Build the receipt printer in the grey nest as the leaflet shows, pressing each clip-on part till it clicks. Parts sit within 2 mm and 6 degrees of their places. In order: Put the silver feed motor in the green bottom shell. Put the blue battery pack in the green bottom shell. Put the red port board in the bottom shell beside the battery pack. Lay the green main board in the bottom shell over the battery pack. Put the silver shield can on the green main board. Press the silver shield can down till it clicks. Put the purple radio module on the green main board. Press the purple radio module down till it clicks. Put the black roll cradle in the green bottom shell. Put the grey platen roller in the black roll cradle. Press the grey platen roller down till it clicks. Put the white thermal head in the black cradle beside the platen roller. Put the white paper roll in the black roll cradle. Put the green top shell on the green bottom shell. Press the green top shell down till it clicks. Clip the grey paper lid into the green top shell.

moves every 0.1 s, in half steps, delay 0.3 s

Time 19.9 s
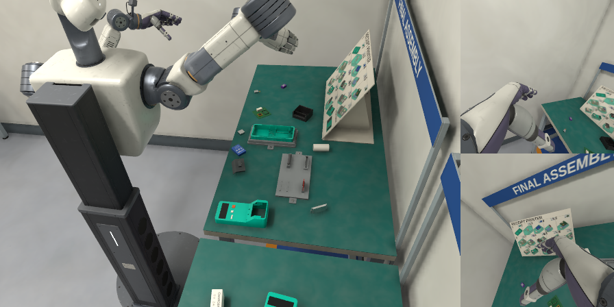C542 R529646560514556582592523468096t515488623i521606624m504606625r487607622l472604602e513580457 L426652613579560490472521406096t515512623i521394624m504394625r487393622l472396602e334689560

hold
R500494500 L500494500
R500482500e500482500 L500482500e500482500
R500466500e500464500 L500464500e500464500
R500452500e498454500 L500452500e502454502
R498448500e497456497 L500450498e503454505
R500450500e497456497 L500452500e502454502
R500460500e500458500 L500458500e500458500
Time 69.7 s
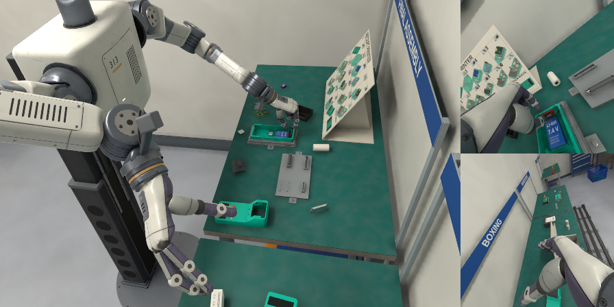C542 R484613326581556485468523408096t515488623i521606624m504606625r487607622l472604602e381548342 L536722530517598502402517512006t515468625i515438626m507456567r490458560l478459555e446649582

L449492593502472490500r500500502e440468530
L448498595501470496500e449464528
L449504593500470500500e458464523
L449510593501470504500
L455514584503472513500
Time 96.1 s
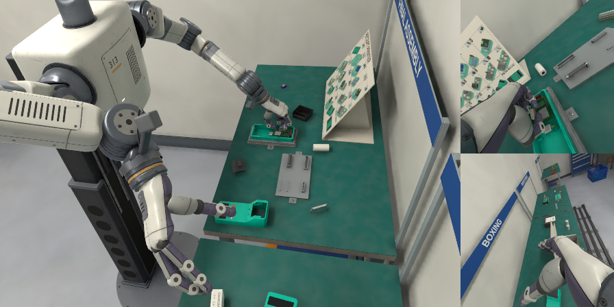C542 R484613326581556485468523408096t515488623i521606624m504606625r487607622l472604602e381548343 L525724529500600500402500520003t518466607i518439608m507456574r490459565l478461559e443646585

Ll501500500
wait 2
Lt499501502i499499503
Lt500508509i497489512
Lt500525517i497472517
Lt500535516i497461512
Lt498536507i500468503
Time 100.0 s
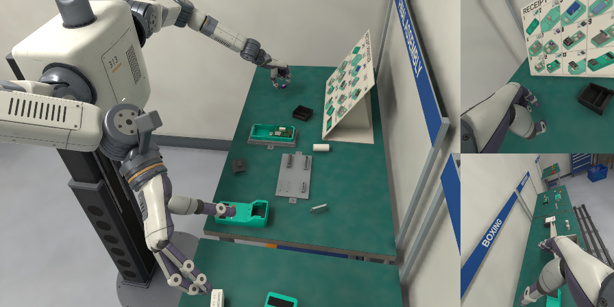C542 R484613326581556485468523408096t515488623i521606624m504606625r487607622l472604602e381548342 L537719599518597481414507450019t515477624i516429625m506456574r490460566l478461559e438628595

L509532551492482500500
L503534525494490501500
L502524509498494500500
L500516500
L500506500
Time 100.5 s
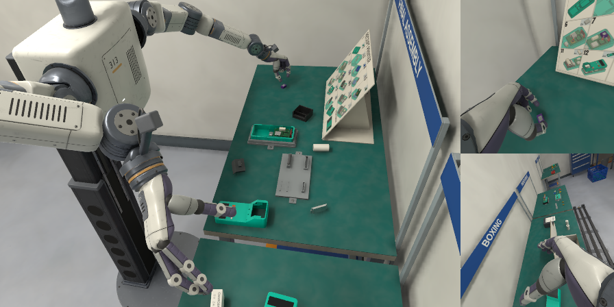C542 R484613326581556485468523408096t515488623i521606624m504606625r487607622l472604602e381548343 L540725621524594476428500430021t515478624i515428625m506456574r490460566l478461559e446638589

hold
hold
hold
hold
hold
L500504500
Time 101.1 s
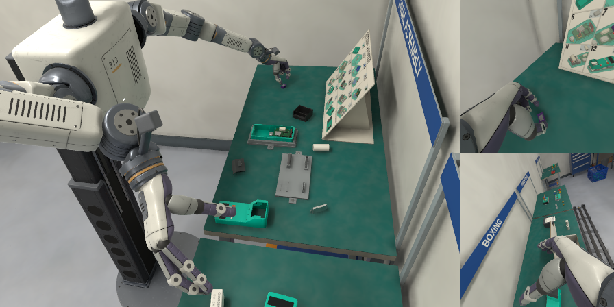C542 R484613326581556485468523408096t515488623i521606624m504606625r487607622l472604602e381548343 L540728621524594476429500429021t515478624i515428625m506456574r490460566l478461559e447640588

L500510502
L500516502
L500522502498502500500
L500524500
L498524500t500496500i500504500
L498518500i500508500
L500512500t500496500i500503500
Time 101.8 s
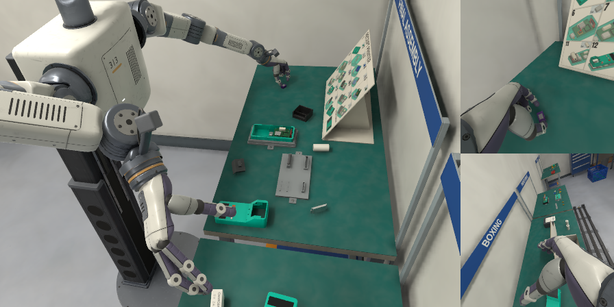C542 R484613326581556485468523408096t515488623i521606624m504606625r487607622l472604602e381548343 L540732621524594475429500430021t515478624i515428625m506456574r490460566l478461559e449645584

Lt500497500i500503500
L500502500t500497500i500503500
Lt500497500
Lt500497500
Lt500498500m500500499
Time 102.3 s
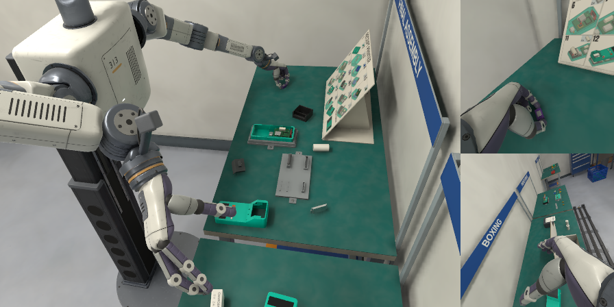C542 R484613326581556485468523408096t515488623i521606624m504606625r487607622l472604602e381548343 L540735621524594475429500430014t515474624i516434625m506456574r490460566l478461559e450648581

Lt500494498i500506498m500500497r500500498l501500498
Lt500493498i501507498r500500497
Lt500492498i501508498m500500497l501499497
L500498500m500500497r500500497
L502488500m500500497r500500497l501500498
L501478496502498500500m500500497l500500498
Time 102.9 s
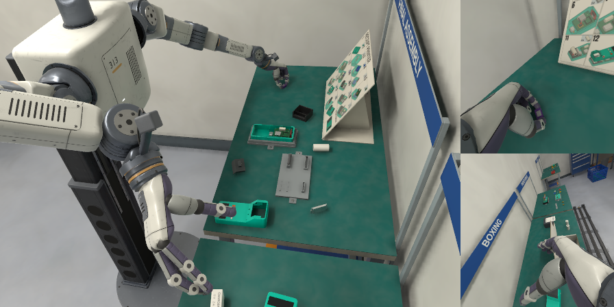C542 R484613326581556485468523408096t515488623i521606624m504606625r487607622l472604602e381548343 L540735621524594475429500430010t515471624i516436625m507456572r490460564l479461557e450648582

L499472485502494500500m500500497r500500497l500500498
L495470474500494500500e478454534
L495470468498494502500m500500497r500499497l500499498e474466527
L495470458498492502500e467480521
L495470441500488500500m500500497r500499498l500499498e461492518
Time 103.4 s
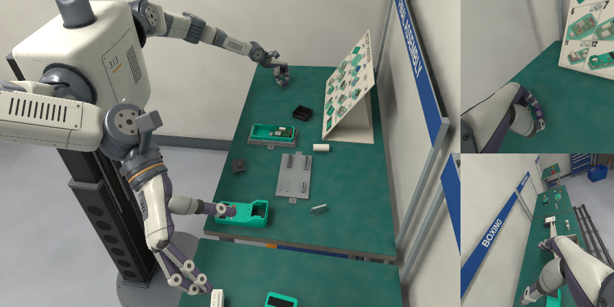C542 R484613326581556485468523408096t515488623i521606624m504606625r487607622l472604602e381548343 L540730620524594477430500428010t515471624i516436625m507456567r490460560l479460554e448642586

L495470429500486500500e462498512
L494472415500486500500
L493474400500484500500m500499499r500499499l500499499
L491478392500482500500
L492482388500482500500
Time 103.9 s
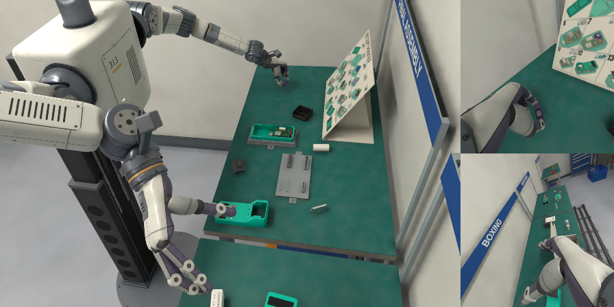C542 R484613326581556485468523408096t515488623i521606624m504606625r487607622l472604602e381548343 L539722605526594479438500422010t515471624i515436625m507456564r490459557l478459552e439637592

L492488390500482500500r499499499e498546473
L490492389500482500500e506552464
L490496389500482500500e512558456
L490500387500482500500e518564447
L492502388500482500500e522564439
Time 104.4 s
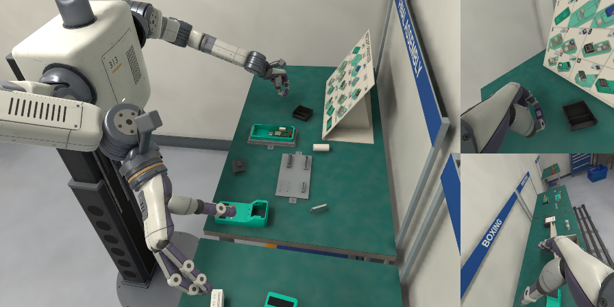C542 R484613326581556485468523408096t515488623i521606624m504606625r487607622l472604602e381548343 L536717573530594485453500412011t515471624i515436625m507455563r490457556l478458551e435649586

L492506388498482500500
L492510390498484500500
L489518393500484500500
L492524406500484500500e523546425
L493530429500488500500
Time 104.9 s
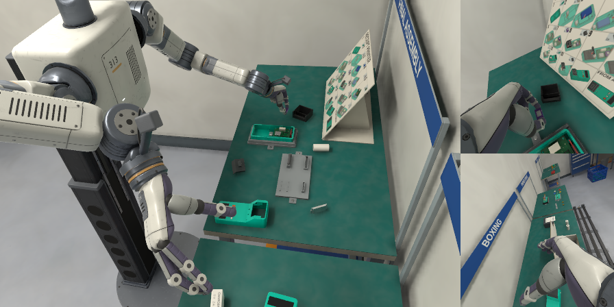C542 R484613326581556485467523408096t515488623i521606624m504606625r487607622l472604602e381548342 L534718546532594489467500406011t515471624i515436625m507455563r489457556l478458551e439663573

L497530458500492500500
L498528481
L499520496
L498512500
hold
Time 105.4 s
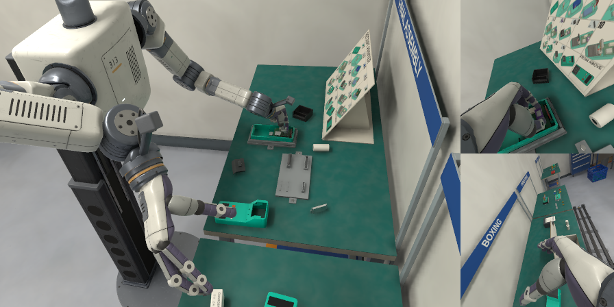C542 R484613326581556485468523408096t515488623i521606624m504606625r487607622l472604602e381548342 L532725527533594493478500402011t515471624i515436625m507455563r489457556l478458551e443674554

hold
hold
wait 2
L500500502500498500500
L500502502498496498500
L500504502498496498500
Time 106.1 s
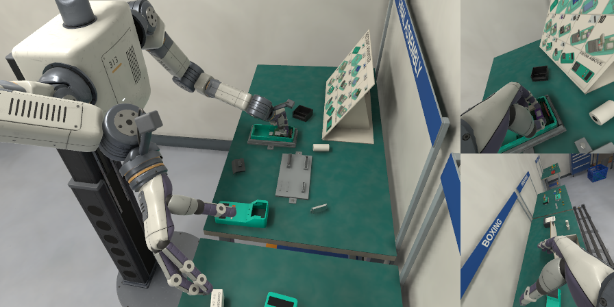C542 R484613326581556485468523408096t515488623i521606624m504606625r487607622l472604602e381548342 L532726527533594493478500402011t515471624i515436625m507455563r489457556l478458551e443675554

L500506500
L500508500
L500510500
L500510500
L500506500
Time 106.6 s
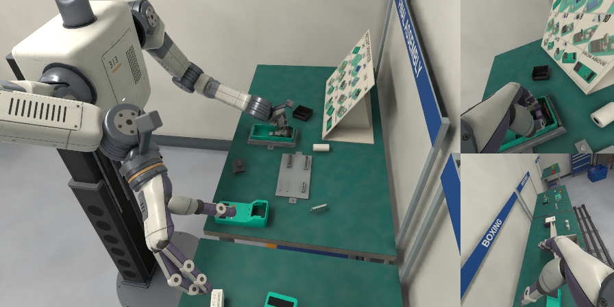C542 R484613326581556485468523408096t515488623i521606624m504606625r487607622l472604602e381548342 L532728527535594493480500402011t515471624i515436625m507455563r489457556l478458551e443675553

hold
Lt502493498
hold
Lt501495499i500505499
Lt500499500i500501500
Lt500501500i500499500
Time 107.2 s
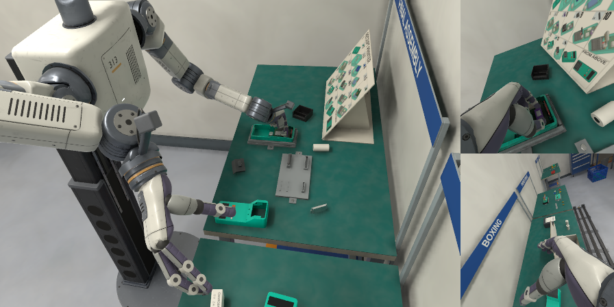C542 R484613326581556485468523408096t515488623i521606624m504606625r487607622l472604602e381548342 L532729527535593493480500402010t515471624i516437625m507455563r489457556l478458551e443675553

Lt500502500i500498500
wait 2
Li500498500
L500500500t500502500
hold
L500496500
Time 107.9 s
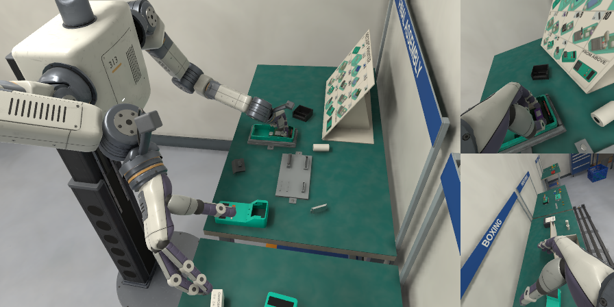C542 R484613326581556485468523408096t515488623i521606624m504606625r487607622l472604602e381548342 L532729527535593493480500402012t515472624i516435625m507455563r489457556l478458551e443675553

L500492500
L500486500t500502501
L500482500t500498501i499502501m499501511r501502510l501503509
L500486500502500509500t500497501
L502492500503500515500t500495500i500504500
L502496498504500519500t500495500i501507500
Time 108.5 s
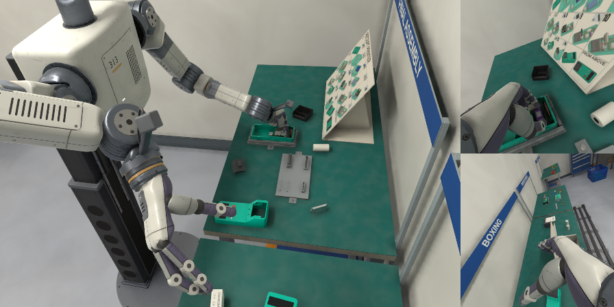C542 R484613326581556485468523408096t515488623i521606624m504606625r487607622l472604602e381548342 L532727527535594493480500402015t515475624i516434625m507455563r490457556l478458551e443675553

L502496498504500519500t500495500m500500501e531494490
L500498498504500519500t500496500i500505500
L502500498504500519500t500496500i501506500
L502500498504500519500t500495500i501506500
L500500498504500519500t500495500i501506500
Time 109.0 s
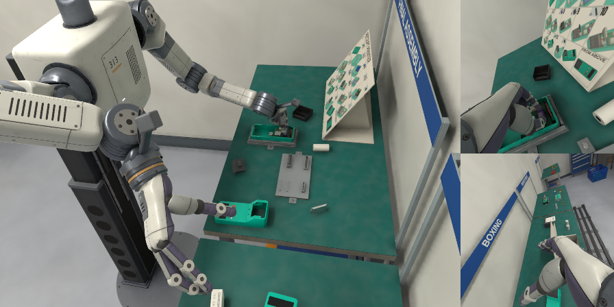C542 R484613326581556485468523408096t515488623i521606624m504606625r487607622l472604602e381548342 L532725527522597495480500402006t515468624i516440626m506456574r490459566l479461560e447674551

L500502498504500519500t500495500i500505499
L502504498502500517500t500495500
L502508500502500511500t500495500
L500510500t500496499i501505499l500500499
L498514500t500495498i501506498m500500498r500500498l500500498
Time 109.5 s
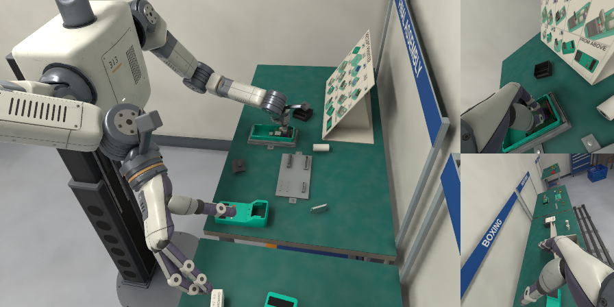C542 R484613326581556485468523408096t515488623i521606624m504606625r487607622l472604602e381548343 L532725527503600499480500402000t515461625i517448626m506456574r490459566l479461560e455673547

L498518500t501493497i502509497m500500497r500500497l501500497
L498522500m500500497
L498526500m500500497r499500497l501500497
Lm500500497r499500497
Lm500500497l500500498
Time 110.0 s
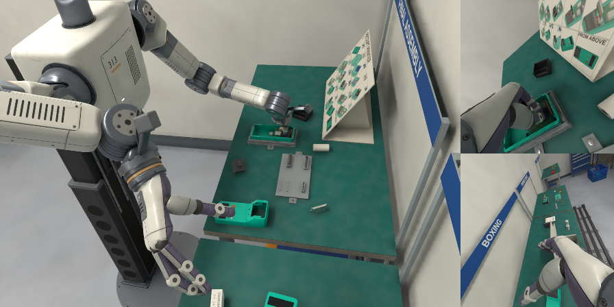C542 R483613326582556485468523408096t515488623i521606624m504606625r487607622l472604602e381548342 L532726527501600500480500402000t515460624i517449626m506456572r491459564l479461557e456673546

Lm500500497r500499498l500499498
hold
L500524498t500493498i501508497m500500498
L500512498t500496498i500504498m500500501r500500501l500500501
L498498500t499501500i499497500m500500505r500501504l501502503
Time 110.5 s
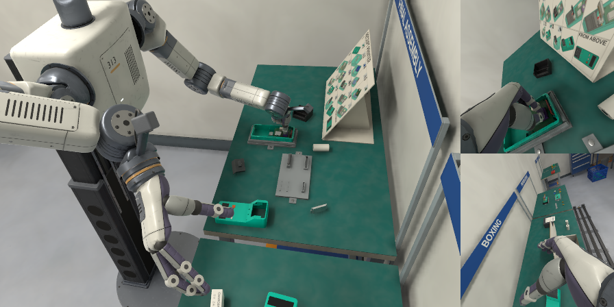C542 R483613326582556485468523408096t515488623i521606624m504606625r487607622l472604602e381548342 L532726527501600500480500402000t516460624i517449626m506456567r490459560l479460554e456673546

L498490500501504496500t500505500i499493500m500501507r500501505l500501505
L500482502503508488500m500500506r500500505
L497480503504516480500t500503500m500500502r500500502l500500503
L498480508506522475500t500506500i499493500m500500501r500500502e474490545
L502484511508526475500t500517500i499482500m500500501e472484551
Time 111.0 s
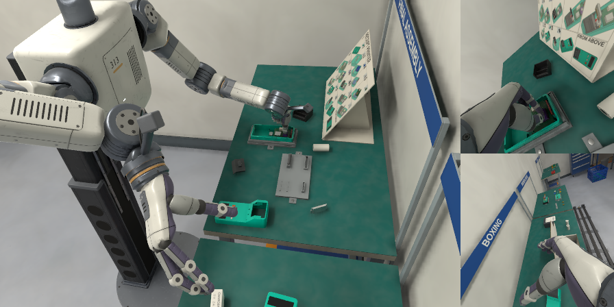C542 R484613326581556485468523408096t515488623i521606624m504606625r487607622l472604602e381548343 L532724527504600501477501403000t515463624i516444625m506457573r490460564l479461558e454673548

L509486516509528477500t500528500i499471500
L510488519510532482500t500530500i500471500
L510488521512534484500t500520500i500481500
L511488523511534486500
L513490525512534490500
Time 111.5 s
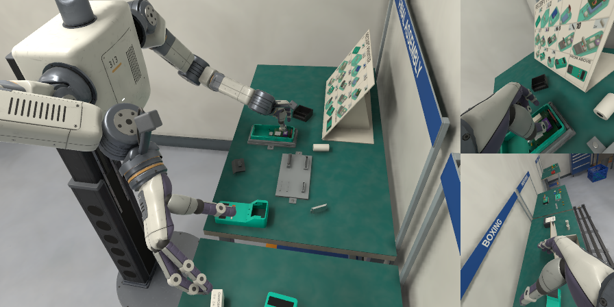C542 R484613326581556485468523408096t515488623i521606624m504606625r487607622l472604602e381548342 L533720530524597504459514410031t515484625i515420626m506457574r490460566l479461560e449670558

L515492526513534495500
L517494526515534497500
L517496526515536499500
L515496526514536501500e503456544
L514496528514534501500e505454540
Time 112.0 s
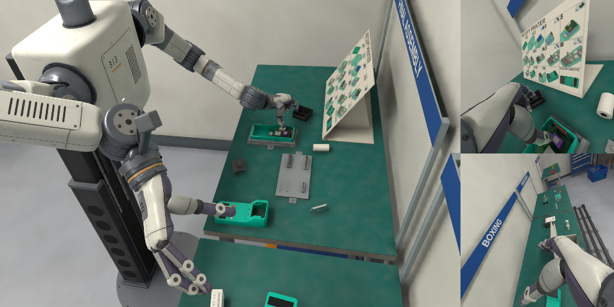C542 R484613326581556485468523408096t515488623i521606624m504606625r487607622l472604602e381548342 L538717537534594507432529433052t515499625i515407626m506457574r490460566l479461560e444661572

L516496528514534501500
L517498526516534502500
L517498526516536502500
L516498528516536502500
L516500528516534503500
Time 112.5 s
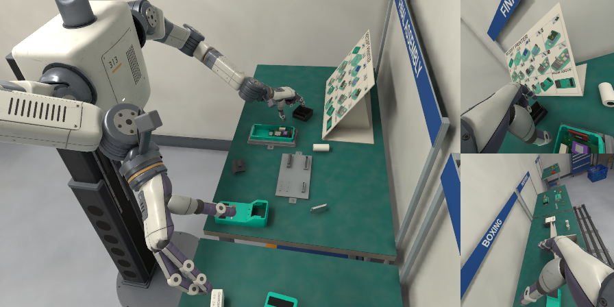C542 R484613326581556485468523408096t515488623i521606624m504606625r487607622l472604602e381548343 L542716544535593508415536462052t515499625i515407626m506457574r490460566l479461560e445650582

L517500526514534503500
L517502526514534503500
L518502529516534503500
L517502526517534506500
L517504526517534508500
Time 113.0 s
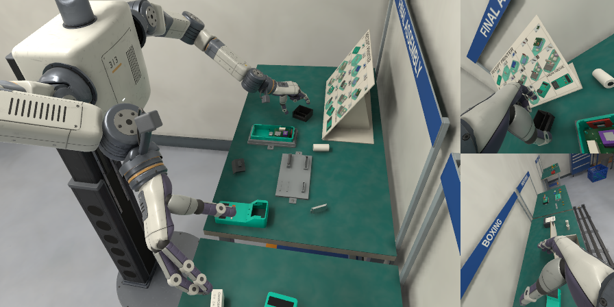C542 R484613326581556485468523408096t515488623i521606624m504606625r487607622l472604602e381548343 L546716551536593510407537494052t515499625i515407626m506457574r490460566l479461560e446642587

L517506526517534508500
L515508524516532510500
L516508522518532512500
L516510520517530514500
L514510520519528515500
